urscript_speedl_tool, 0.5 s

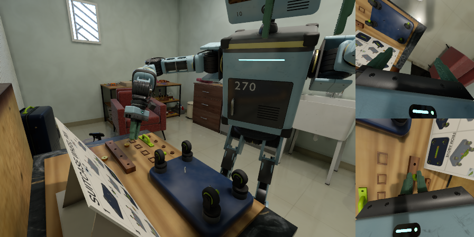R -178 294 643, -10 91 -41, -41 -41 -82, 12. L 242 -74 370, 0 100 0, 83 0 -56, 110. Base. Camera 439, 1 31 95, 100 -3 0

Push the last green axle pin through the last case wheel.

speedl(in_tool([0.113, -0.073, -0.041, 0.27, -0.47, -1.19]), a=5) # right
rq_move(255) # right
speedl(in_tool([0.000, 0.000, 0.000, 0.00, 0.00, 0.00]), a=5) # left
rq_move(0) # left
set_base([0.000, 0.000, 0.000])
